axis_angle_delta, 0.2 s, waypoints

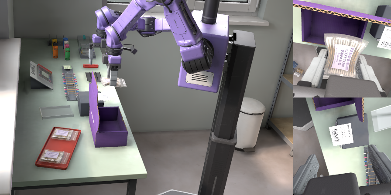R 495 -3 263, -3 6 -100, 91 41 0, 94. L 411 145 250, 1 1 -100, 40 -91 0, 55. Base. Camera 56 1720 1011, 11 -88 -46, -98 -18 11

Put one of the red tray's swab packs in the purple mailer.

right position: 0.1 0.1 0.0
left position: 0.6 0.3 -6.0; rotation: -0.39 -0.92 0.00 0.6; gripper: 5.5
